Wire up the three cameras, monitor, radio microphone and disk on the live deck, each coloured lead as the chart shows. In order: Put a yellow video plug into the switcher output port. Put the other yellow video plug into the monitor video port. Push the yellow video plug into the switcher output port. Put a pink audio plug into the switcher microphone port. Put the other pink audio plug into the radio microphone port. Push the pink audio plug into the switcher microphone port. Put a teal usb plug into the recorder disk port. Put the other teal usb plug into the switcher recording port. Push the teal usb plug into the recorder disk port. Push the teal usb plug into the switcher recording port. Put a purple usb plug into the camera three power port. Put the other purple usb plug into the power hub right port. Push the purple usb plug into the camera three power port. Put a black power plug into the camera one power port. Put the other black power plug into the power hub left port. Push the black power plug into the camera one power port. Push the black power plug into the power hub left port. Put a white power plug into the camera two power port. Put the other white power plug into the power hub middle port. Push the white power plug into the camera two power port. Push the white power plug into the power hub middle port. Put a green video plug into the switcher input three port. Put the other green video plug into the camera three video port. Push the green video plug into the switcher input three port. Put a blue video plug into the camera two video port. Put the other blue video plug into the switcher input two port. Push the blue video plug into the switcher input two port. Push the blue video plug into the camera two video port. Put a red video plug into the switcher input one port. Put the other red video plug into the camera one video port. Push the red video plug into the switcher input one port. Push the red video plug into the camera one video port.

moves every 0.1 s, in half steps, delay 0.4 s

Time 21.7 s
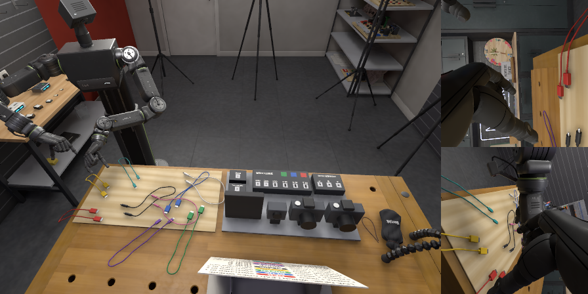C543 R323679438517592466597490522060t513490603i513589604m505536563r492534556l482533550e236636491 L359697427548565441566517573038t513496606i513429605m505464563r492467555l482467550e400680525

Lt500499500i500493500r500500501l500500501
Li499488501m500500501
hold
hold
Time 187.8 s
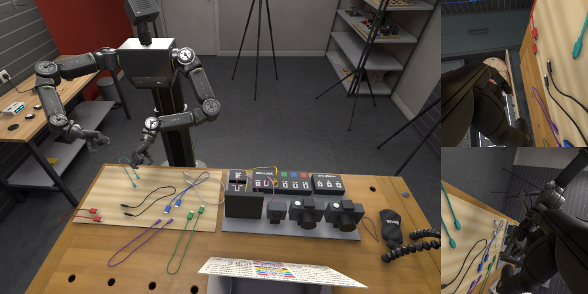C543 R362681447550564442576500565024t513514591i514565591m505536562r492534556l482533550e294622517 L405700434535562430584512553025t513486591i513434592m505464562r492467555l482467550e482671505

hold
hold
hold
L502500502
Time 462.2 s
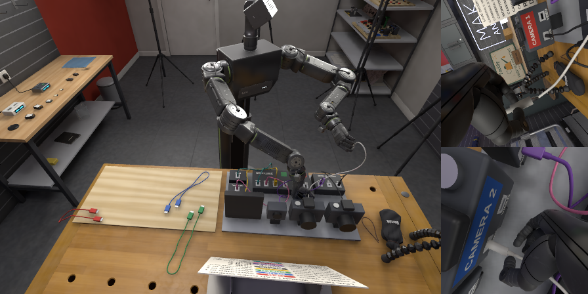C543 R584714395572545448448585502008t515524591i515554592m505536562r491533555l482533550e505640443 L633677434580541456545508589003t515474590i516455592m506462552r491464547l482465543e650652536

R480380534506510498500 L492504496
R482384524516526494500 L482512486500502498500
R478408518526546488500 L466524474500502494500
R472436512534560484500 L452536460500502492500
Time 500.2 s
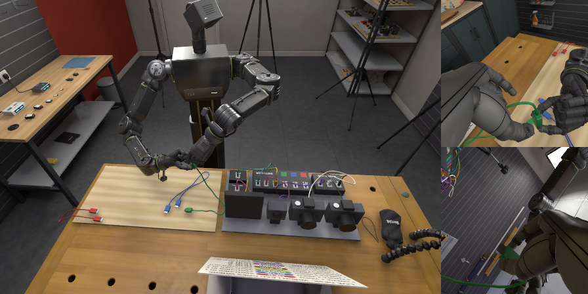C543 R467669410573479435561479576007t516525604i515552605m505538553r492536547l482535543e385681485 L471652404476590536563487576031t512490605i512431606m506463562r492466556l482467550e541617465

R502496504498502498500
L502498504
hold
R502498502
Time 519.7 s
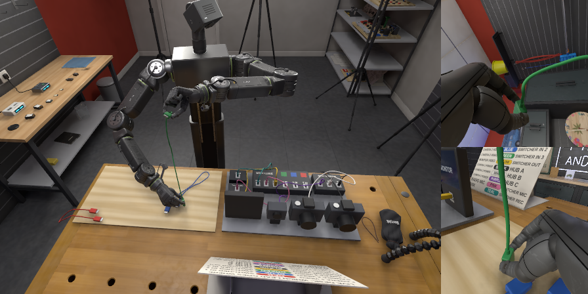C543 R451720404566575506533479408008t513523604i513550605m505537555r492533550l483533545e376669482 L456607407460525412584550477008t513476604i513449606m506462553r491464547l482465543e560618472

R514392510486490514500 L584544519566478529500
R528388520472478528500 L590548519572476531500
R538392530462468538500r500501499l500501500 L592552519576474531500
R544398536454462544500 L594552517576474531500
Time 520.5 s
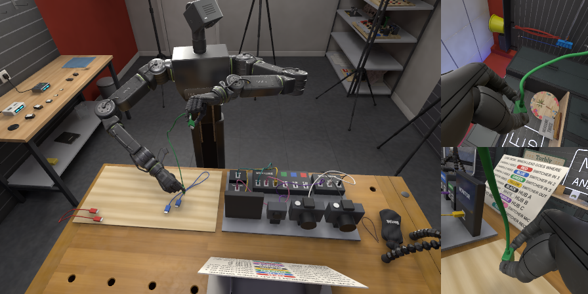C543 R454698406554584501546471416008t513523604i513550605m505538552r491535547l482535543e369651477 L474618411465559427570568520008t513476604i513449606m506462553r491464547l482465543e571621479

R546410538450460550500 L594556515576476533500
R546410538450460548500e522442474 L594556515576476531500
R544412538450460548500e526436472 L594556515576476531500
R544414538450460548500 L594556515576474531500
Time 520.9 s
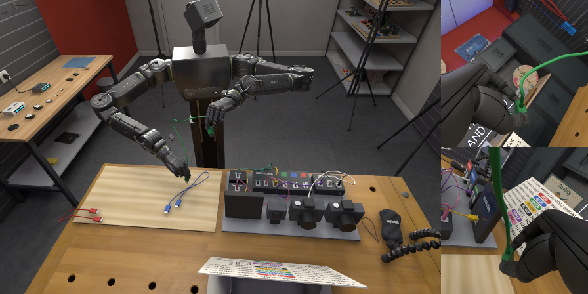C543 R461682412529594483574467441008t513523604i513550605m505538552r491535547l482535543e369640474 L490629414460579454550561561008t513476604i513449606m506462553r491464547l482465543e582622489

R542416538450460550500 L594558515576474531500
R542416538450460548500 L594558515576476531500
R536424534454464544500 L586554515570478529500
R530436530462470538500 L574546515560482524500
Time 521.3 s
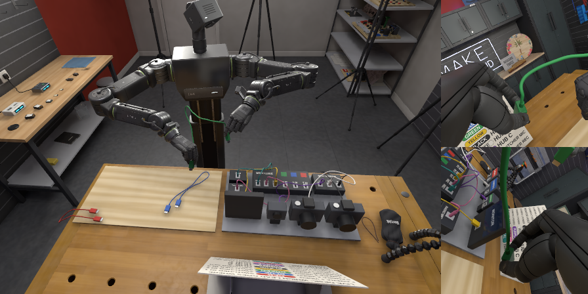C543 R467670416513592463590474465008t513523604i513550605m505538552r491535547l482535543e371633471 L503637417451585479534541585008t513476604i513449606m506462553r491464547l482465543e587623495

R520454522472478528500 L552532512542486518500
L528518508524492510500
R504488508
hold
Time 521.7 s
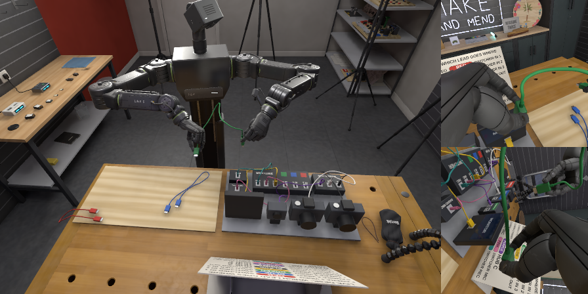C543 R473657421501581441599492490008t513523604i513550605m505538552r491535547l482535543e377623467 L517646420438578504517508598008t512476604i513449606m506462553r491464547l482465543e591627501

R498498502
hold
hold
hold
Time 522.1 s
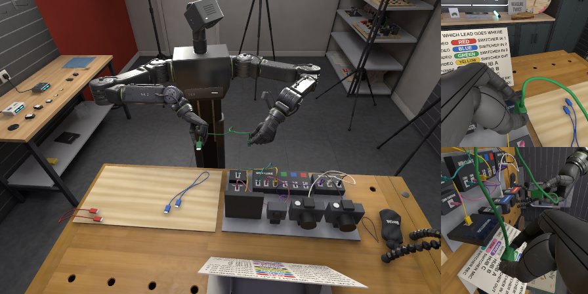C543 R475652423498575433600500497008t513523604i513550605m505538552r491535547l482535543e380618466 L523650421433573512512495599008t512476604i513449606m506462553r491464547l482465543e593628503

L496498502
R496500502
hold
hold
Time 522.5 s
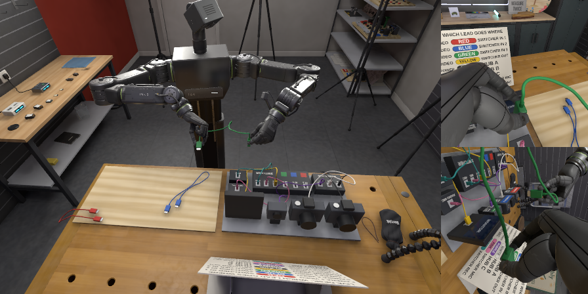C543 R475652423498575433600500497008t513523604i513550605m505538552r491535547l482535543e380618466 L523650421433573512512495599008t512476604i513449606m506462553r491464547l482465543e593628503

L498500502
hold
hold
L498498502
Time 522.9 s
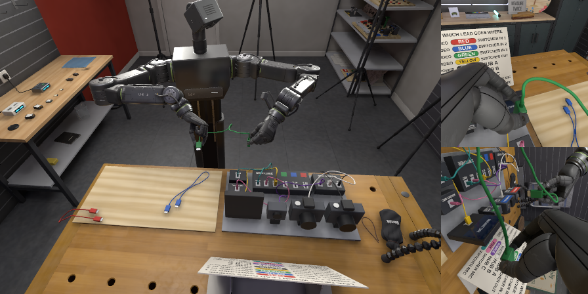C543 R475653423498575434600500497008t513523604i513550605m505538552r491535547l482535543e380618466 L522650421433573512512495599008t512476604i513449606m506462553r491464547l482465543e593628503

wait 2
B501506501
B503518502
B505533503
B506545505
B508553506
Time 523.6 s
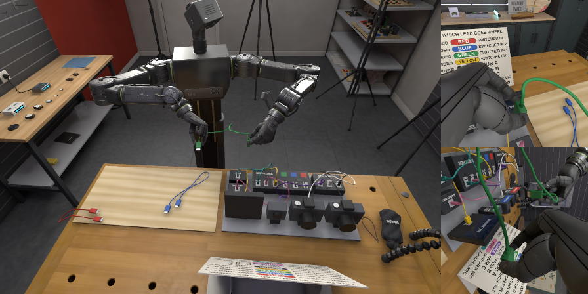C543 R475653423498575434600500497008t513523604i513550605m505538552r491535547l482535543e380618466 L522650421433573512512495599008t512476604i513449606m506462553r491464547l482465543e593628503

B508556507
B508554506
Lt504480493 B507548506
B506538504
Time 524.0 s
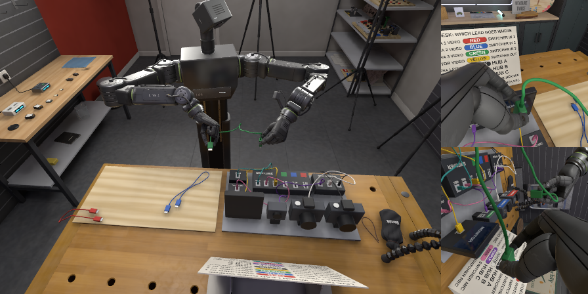C543 R490653422499575434600500498008t513523604i513550605m505538552r491535547l482535543e392618464 L537650420433573511511495599008t512476604i513449606m506462553r491464547l482465543e605628504

B504524503
B502510501
hold
hold
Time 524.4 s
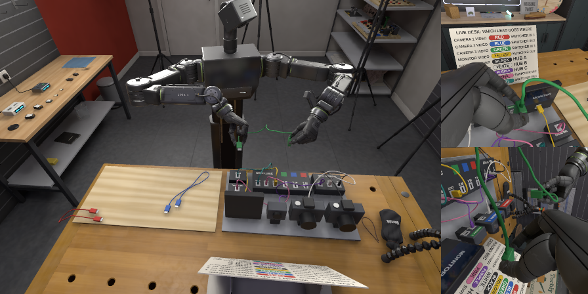C543 R515653421500575433600501500008t513523604i513550605m505538552r491535547l482535543e415618462 L563650420432573510509495599008t513476604i513449606m506462553r491464547l482465543e627628504

hold
hold
Lt501480493
hold
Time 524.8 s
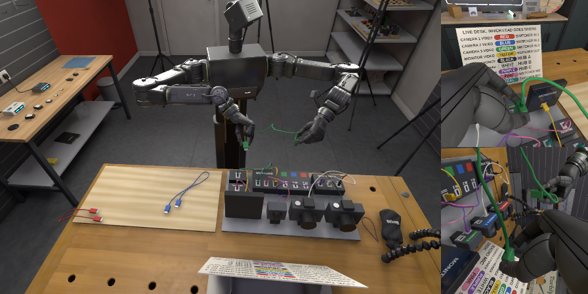C543 R518653421500575433600500500008t513523604i513550605m505538552r491535547l482535543e421618461 L565649420433573510509495599008t514476604i513449606m506462553r491464547l482465543e634628504

hold
hold
hold
hold
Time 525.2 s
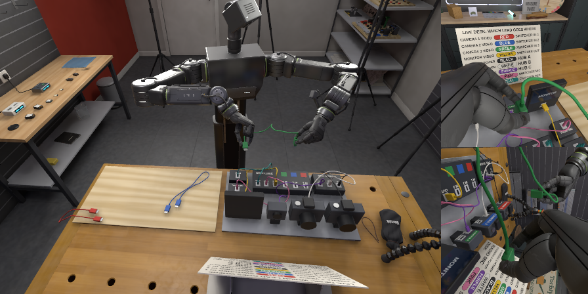C543 R519653421500575433600500500008t513523604i513550605m505538552r491535547l482535543e422618461 L567650420432573510509495599008t513476604i513449606m506462553r491464547l482465543e634628505

hold
R500500502 L500504502
R504508500 L498526504
R508520498 L498556504500500502500
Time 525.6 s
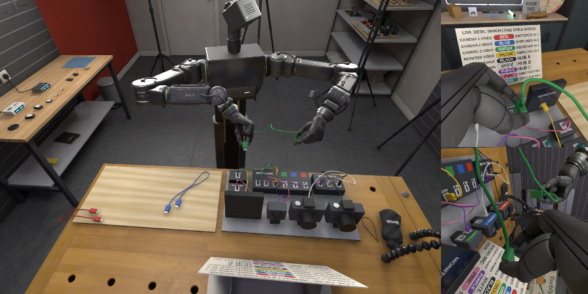C543 R518653421500575433600500500008t513523604i513550605m505538552r491535547l482535543e422618461 L566650420433573510509495599008t513476604i513449606m506462553r491464547l482465543e634628505

R516532496 L500594504498498504500
R522542494 L502622504
R526550492 L502642504498498504500
R530558490 L500652506498498504500e496554502
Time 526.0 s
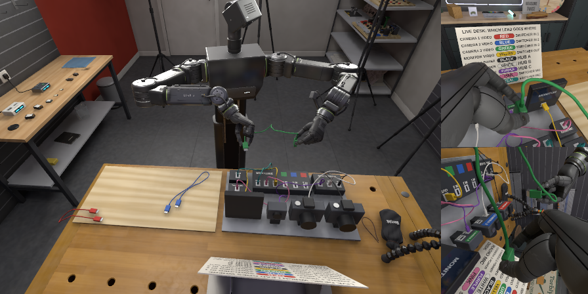C543 R519654420500575433600500500008t513523604i513550605m505538552r491535547l482535543e423619461 L566653420432573510509495599008t513476604i513449606m506462553r491464547l482465543e634630505

R532562492 L500654506498498504500e492556498
R532564490 L500652506498498504500e488558496
R530560492 L500640506498498504500
R526554492 L500624504
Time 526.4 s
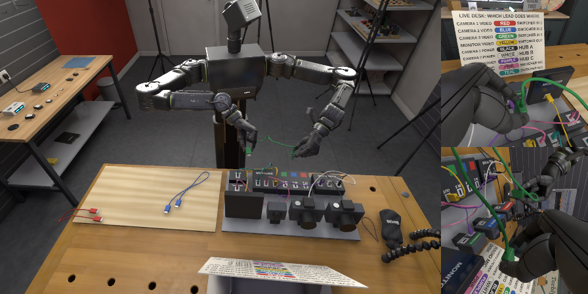C543 R523661419500575434600500500008t513523604i513550605m505538552r491535547l482535543e426623458 L566673420430571509508496600008t513476604i513449606m506462553r491464547l482465543e634637506

R522546494 L500600504
R518538496 L500574504
R510524498 L498546504
hold
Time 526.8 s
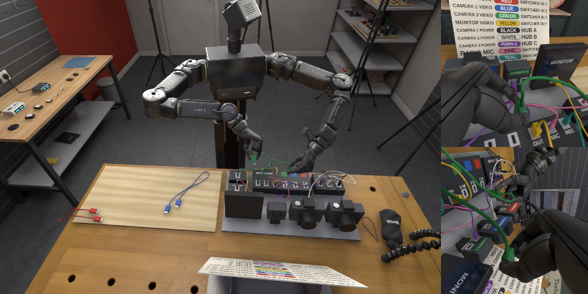C543 R528671417500575434600500500008t513523604i513550605m505538552r491535547l482535543e432629455 L567696421429569508508497600008t513476604i513449606m506462553r491464547l482465543e632647506

hold
hold
hold
hold
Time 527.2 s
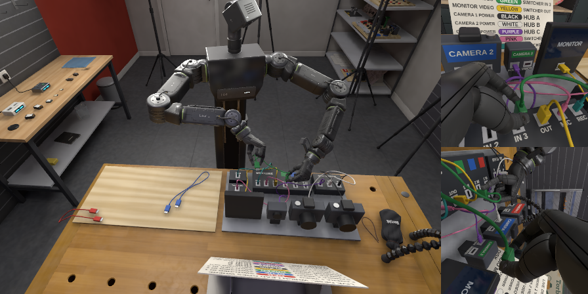C543 R531676416500575434600500500008t513523604i513550605m505538552r491535547l482535543e434632454 L567706421428569508508497600008t513476604i513449606m506462553r491464547l482465543e631652505

Rt501520493r500501500
hold
hold
hold
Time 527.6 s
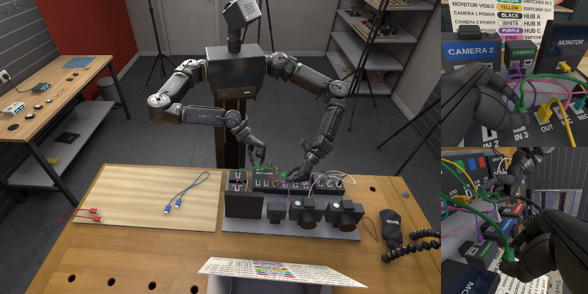C543 R531676416500575433600500500008t513523604i513550605m505538552r491535547l482535543e434633454 L567706421429570507508497600008t513476604i513449606m506462553r491464547l482465543e630652505

hold
hold
hold
hold
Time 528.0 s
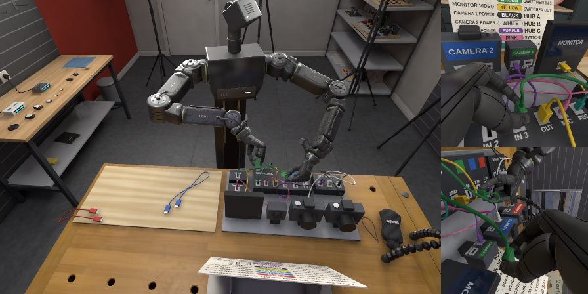C543 R531676416500575433600500500008t513523604i513550605m505538552r492536547l482535543e434633454 L567706421429570507508497600008t513476604i513449606m506462553r491464547l482465543e630652505

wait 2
L498502502
L496506500
L496510500500500498500
L494512500
L496512502
L496510502t501480493
L498508502
L498508502
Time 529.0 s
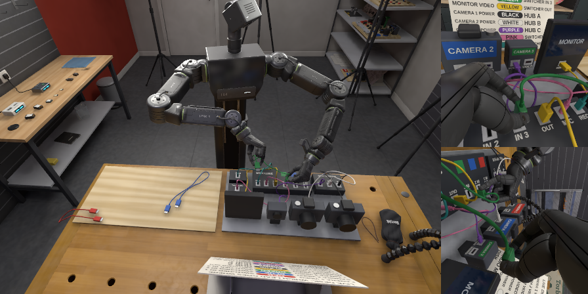C543 R531676416500575433600500500008t513523604i513550605m505538552r492536547l482535543e434633454 L567707421429570508508497600008t513476604i513449606m506462553r491464547l482465543e630653505

L498510502
L498512502
R498500502 L498516504
L496520504
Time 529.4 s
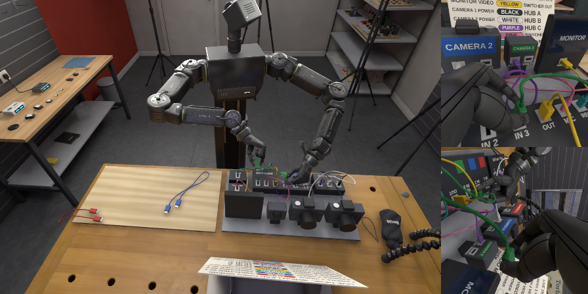C543 R531676416500575433600500500008t513523604i513550605m505538552r492536547l482535543e434633454 L566709421429570508508497600008t512475604i513449606m506462553r491464547l482465543e629654504

hold
hold
hold
L498506502
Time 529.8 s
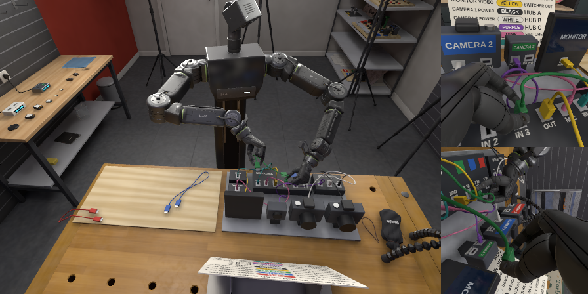C543 R531676416500575433600500500008t513523604i513550605m505538552r492536547l482535543e434633454 L566710421429570507507497600008t514476604i514449605m506462553r491464547l482465543e629655504

hold
hold
hold
hold
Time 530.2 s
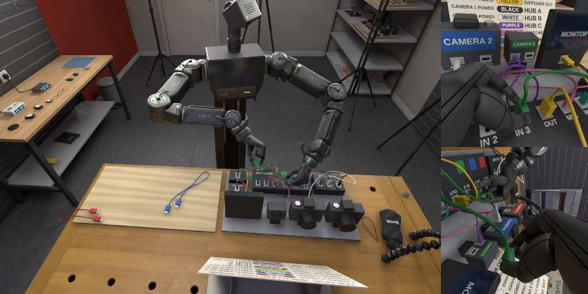C543 R531676416500575434600500500008t513523604i513550605m505538552r492536547l482535543e434633454 L566712421429570507508497600009t515477605i514450605m506462553r491464547l482465543e629655504

Rt503520494i503481493
hold
hold
hold
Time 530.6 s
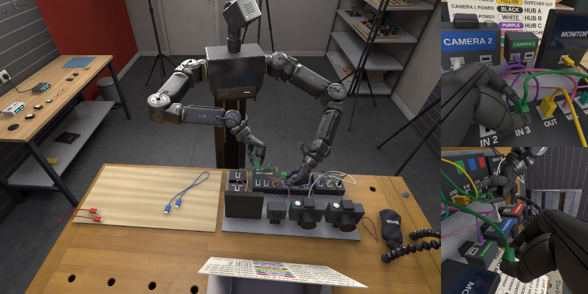C543 R531676416500575433600500500008t513523604i513550605m505538552r492536547l482535543e434633454 L566712421429570507508497600009t515477605i514450605m506462553r491464547l482465543e629655504

hold
hold
hold
L500508502504502504500t501476492i504522491
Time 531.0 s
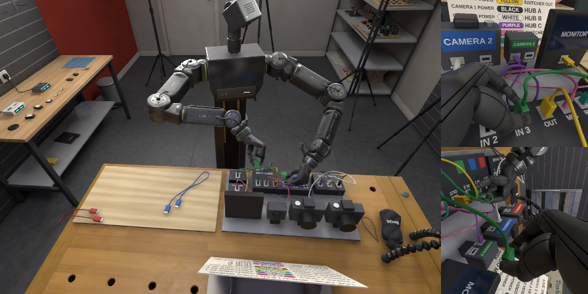C543 R531676416500575433600500500008t513524604i513551606m505538552r492536547l482535543e434633454 L566712421429570507508497600009t515477605i514450605m506462553r491464547l482465543e629655504

L502508500508504510500t501474490i504524489
L502510500
L500512502t501474490
L498512504502502502500
L496514504
hold
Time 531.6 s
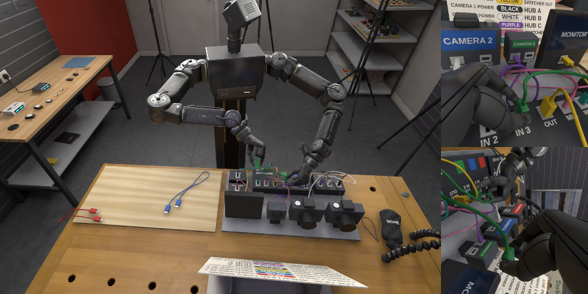C543 R531676416500575433600500500008t514524604i513551606m505538552r492536547l482535543e434633454 L566712421428569509508496600008t515477605i513450605m506462553r491464547l482465543e628656504

Rt501519493i503480491
hold
hold
Rt507518494i492481491 L498510506
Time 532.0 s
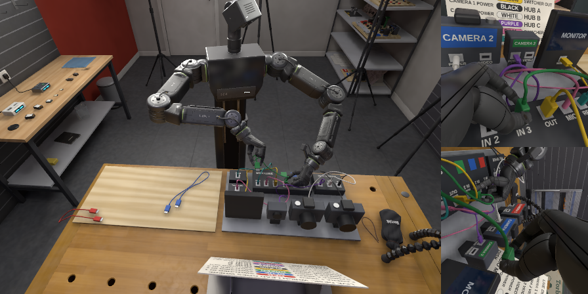C543 R531676416500575433600500500008t514524604i513551606m505538552r492536547l482535543e434633454 L567712420426566511510495599008t517476604i514450605m506462553r491464547l482465543e627658504

Rt511517495i491481491
Rt513517494i493480490
Rt513518494i498480490
Ri500480491
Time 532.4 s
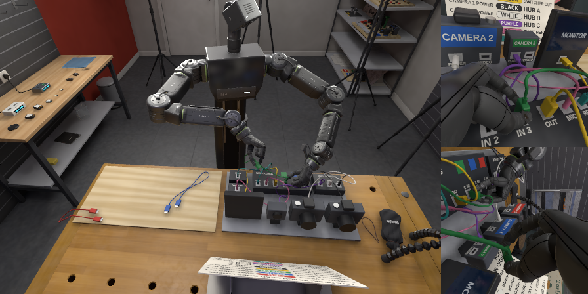C543 R531676416500575433600500500003t507527603i526547605m505538552r492536547l482535543e434633454 L567712420426566511510495599008t517476604i514450605m506462553r491464547l482465543e627658504

Rt504520493i502482492
Rt498520493i503483493
hold
Rt496519494
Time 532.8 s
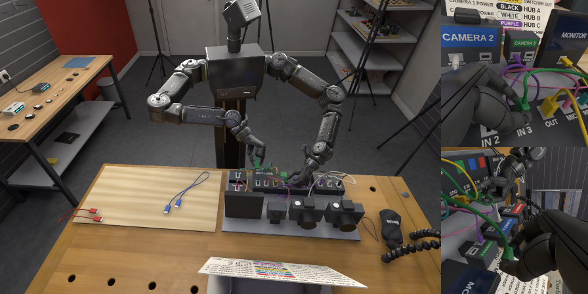C543 R531676416500575433600500500008t516523604i514550606m505538552r492536547l482535543e434633454 L567712420426566511510495599008t517476604i514450605m506462553r491464547l482465543e627658504

hold
hold
Rt496519493
hold
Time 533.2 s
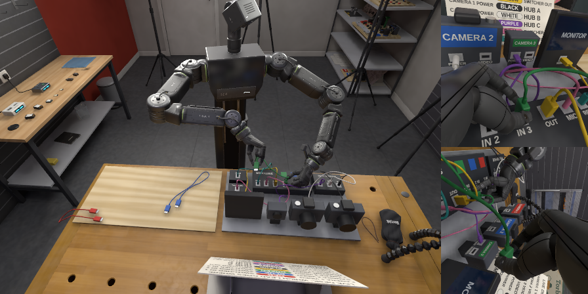C543 R531676416500575433600500500007t520524604i513550605m505538552r492536547l482535543e434633454 L567712420426566511510495599008t517476604i514450605m506462553r491464547l482465543e627658504

L496508506t498476491i504524489
Ri504481492 L496504506t497486496i502512495m500501502r500501503l500500501
L498500506t496501499i500495499m499500505l501502505
Lt496509500i499487500m499501508r500502507
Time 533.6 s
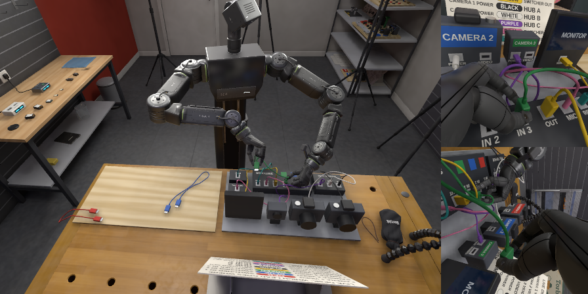C543 R531676416500575433600500500008t518524604i513550605m505538552r492536547l482535543e434633454 L567712420426566511510495599008t517476604i514450605m506462553r491464547l482465543e627658504

Rt505518494i495480490 L498500504500500500500t495510500i498487500m500500507l500501503
Rt509517494i493480490 Ll500500501
R498498504 Lt499503500i499497500m500500502r500500502l500500501
Rt509519494i501481492
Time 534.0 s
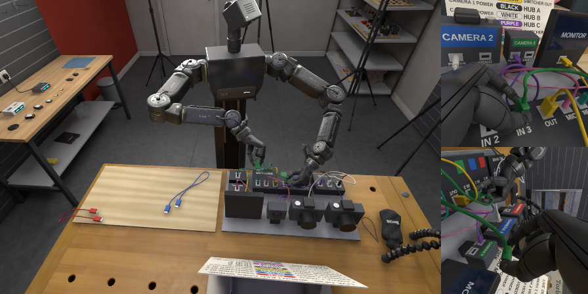C543 R531676416500575433600500500005t510525603i524549606m505538552r492536547l482535543e434633454 L567712421426566511510494599010t515477604i514446605m505463556r491465550l482466546e628658504

Li500501500l500500501
Rt501520494i503482493 Ll500500501
Ll500500501
Rt498519494i501480492 L498498502
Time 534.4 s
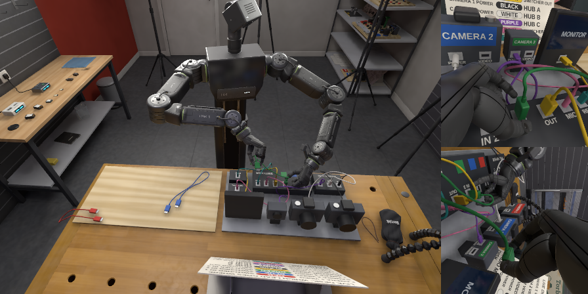C543 R531676416500575433600500500008t514523604i514550605m505538552r492536547l482535543e434633454 L567713421426566511510494599024t512485604i512435605m506463562r491467554l482467548e628658505

Ri498479490
Ll501500501
Rt505519493
Ri501481491
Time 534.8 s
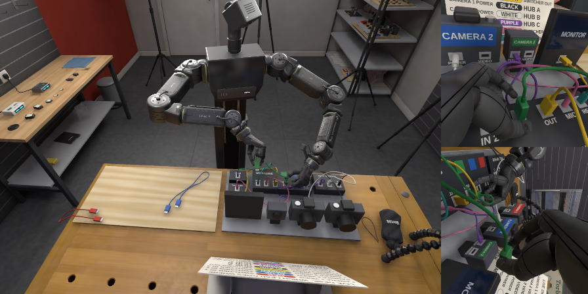C543 R531676416500575433600500500008t517524604i519551606m505538552r492536547l482535543e434633454 L567713421426566511510494599023t512485604i512436605m505463562r491467555l482467549e628658505

hold
Rt501520493i503483493
hold
hold
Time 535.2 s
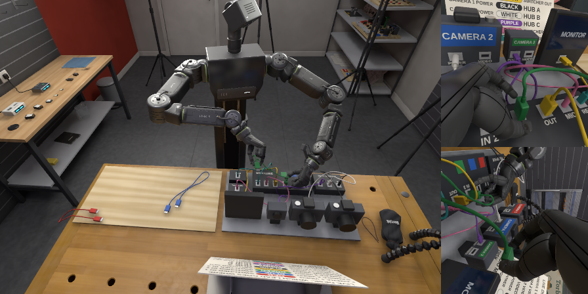C543 R531676416500575433600500500008t515523604i515550606m505538552r492536547l482535543e434633454 L567712421426566511510494599023t512485604i512436605m505463562r491467555l482467550e628658505

Rt498519494i504482493
hold
Rt498519494i502481492
Ri495479490 L496494502498500496500
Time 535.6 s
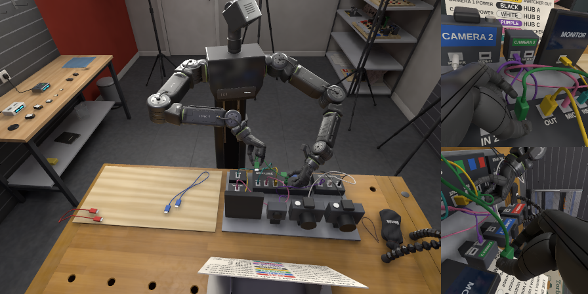C543 R531676416500575433600500500008t519524604i513550605m505538552r492536547l482535543e434633454 L567712421426566511510494599023t512485604i512436605m505463562r491466555l482467550e628658505

Rt506518494i492479490 L494486502496500490500
Rt510517494i494478489 L492474502492500484500e510458488
Rt510519493i500480491 L492464502488498476500e514442486
Ri503482493 L494462502488498476500e512444486
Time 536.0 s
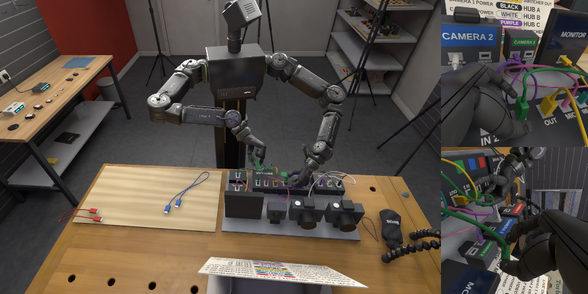C543 R531676416500575433600500500005t511526604i526548605m505538552r492536547l482535543e434633454 L567712421426566511510494599023t512485604i512436605m505463562r491466555l482467550e628658505

Rt500520493i501482492 Le508460490
Ri497479490 L498484502
hold
hold
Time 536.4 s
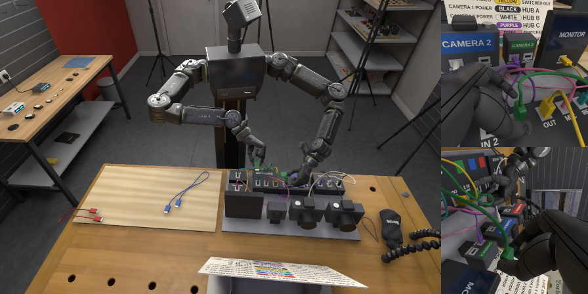C543 R531676416500575433600500500008t518523605i516550606m505538552r492536547l482535543e434633454 L566710421431572509509497600023t512485604i512436605m505463562r491466555l482467550e629653504

Rt502520493i503482493
hold
hold
Rt499519493
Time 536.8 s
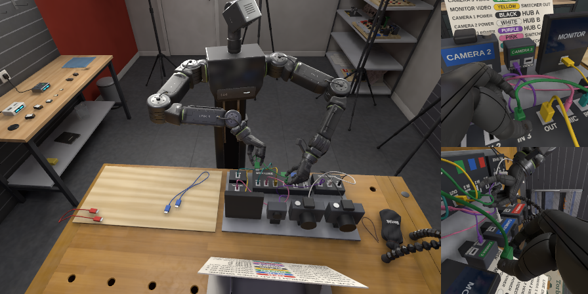C543 R531676416500575433600500500008t517524604i513550605m505538552r492536547l482535543e434633454 L566707420436577506508500600023t512485604i512436605m505463562r491466555l482467550e630648503

hold
Rt498518494i504481492
hold
Rt497518494i501480491
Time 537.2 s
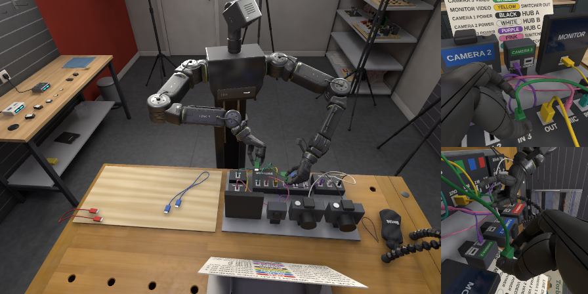C543 R531676416500575433600500500007t519524604i513551606m505538552r492536547l482535543e434633454 L566707420436577506509499600023t512485604i512436605m505463562r491466555l482467550e630648503

Rt501518494i494478490
Rt507518494i493479490
Rt510518494i498479491
Ri502481492
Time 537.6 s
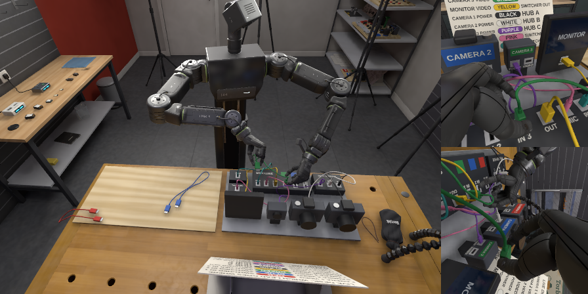C543 R531676416500575433600500500007t515524604i524550606m505538552r492536547l482535543e434633454 L566707420436577506509499600023t512485604i512436605m505463562r491466555l482467550e630648503

Rt502520493i503482493 Lt500495500i500505500
Rt497520493
L498498504i500505500
Lt500496500i500505500
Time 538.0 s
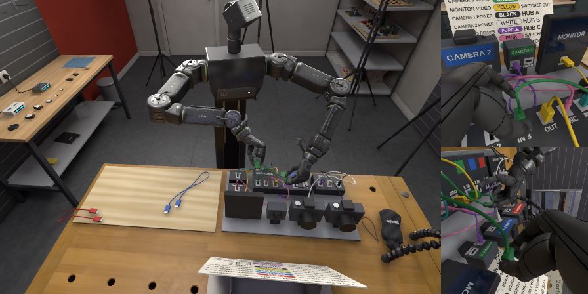C543 R531676416500575433600500500008t517523604i513550606m505538552r492536547l482535543e434633454 L566707420436577506509499600023t512485604i512436605m505463562r491466555l482467550e630648503

Li500505500
Rt498518494i504481492 Lt500497500i500505500
Lt500497500i500505500
Rt498518494i501480491 Lt500496500i500505500
